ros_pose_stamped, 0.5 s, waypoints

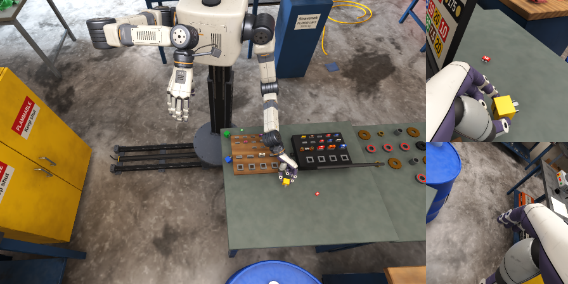R 521 19 1380, 0 0 -100, 100 0 0, 96, tips 15 -12 123, 21 106 124, 4 106 125, -13 107 122, -28 104 102. L 539 461 927, 71 1 -71, 2 -100 1, 12, tips 15 -27 124, 15 -64 125, 7 -44 66, -9 -41 58, -21 -40 53. Base. Camera 1008 240 2019, -48 -14 -86, -22 98 -4
right_pose: {position: {x: 0.5207, y: 0.0188, z: 1.3796}, orientation: {x: -0.707, y: -0.707, z: 0.000, w: 0.000}}
right_gripper: {position: 0.0960}
right_thumb: {thumb_x: 0.0150, thumb_y: -0.0120, thumb_z: 0.1231}
right_index: {index_x: 0.0211, index_y: 0.1056, index_z: 0.1242}
right_middle: {middle_x: 0.0040, middle_y: 0.1063, middle_z: 0.1253}
right_ring: {ring_x: -0.0125, ring_y: 0.1067, ring_z: 0.1216}
right_little: {little_x: -0.0281, little_y: 0.1044, little_z: 0.1022}
left_pose: {position: {x: 0.5392, y: 0.4612, z: 0.9268}, orientation: {x: -0.924, y: -0.012, z: -0.383, w: 0.002}}
left_gripper: {position: 0.0123}
left_thumb: {thumb_x: 0.0149, thumb_y: -0.0266, thumb_z: 0.1238}
left_index: {index_x: 0.0150, index_y: -0.0644, index_z: 0.1252}
left_middle: {middle_x: 0.0069, middle_y: -0.0435, middle_z: 0.0659}
left_ring: {ring_x: -0.0095, ring_y: -0.0409, ring_z: 0.0580}
left_little: {little_x: -0.0212, little_y: -0.0403, little_z: 0.0526}
base: {forward: 0.0000, left: 0.0000, turn_left: 0.000}

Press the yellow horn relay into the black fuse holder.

right_pose: {position: {x: 0.5206, y: 0.0188, z: 1.3797}, orientation: {x: -0.707, y: -0.707, z: 0.000, w: 0.000}}
left_pose: {position: {x: 0.5393, y: 0.4612, z: 0.9875}, orientation: {x: -0.924, y: -0.012, z: -0.383, w: 0.002}}
left_gripper: {position: 0.0000}
left_thumb: {thumb_x: 0.0159, thumb_y: -0.0402, thumb_z: 0.1201}
left_index: {index_x: 0.0171, index_y: -0.0502, index_z: 0.1211}
left_middle: {middle_x: 0.0069, middle_y: -0.0445, middle_z: 0.0624}
left_ring: {ring_x: -0.0105, ring_y: -0.0414, ring_z: 0.0569}
left_little: {little_x: -0.0215, little_y: -0.0418, little_z: 0.0507}
